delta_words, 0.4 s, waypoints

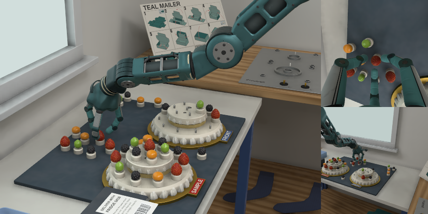R -175 626 1261, -18 97 15, 74 24 -62, 38, tips 0 -27 152, 23 13 153, -24 14 152. Base. Camera 684, 0 40 92, 100 -1 0

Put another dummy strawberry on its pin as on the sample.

R down 16 open 1t500500500i500500500m500500500 B500500500
